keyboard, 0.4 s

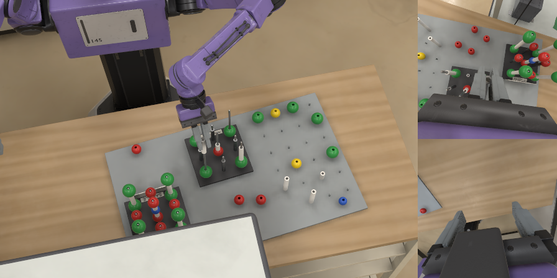R -663 1453 744, 0 100 0, -99 0 -12, 94. L -76 1505 782, 16 84 -52, -96 0 -29, 13. Base. Camera 2542, -4 88 47, 100 4 0

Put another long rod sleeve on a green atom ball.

L> a2 f11 x6
